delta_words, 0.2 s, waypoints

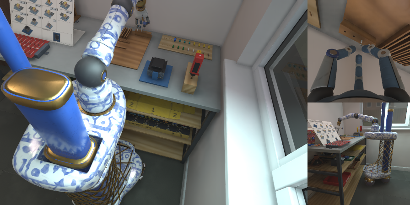R -12 676 1227, 9 93 36, -97 0 24, 19, tips 0 -17 147, 15 8 146, -15 9 147. Base. Camera 1628, 8 78 62, 99 -10 0

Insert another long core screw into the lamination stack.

R down 11 away 2 open 1i500500500m500500500 B500500500
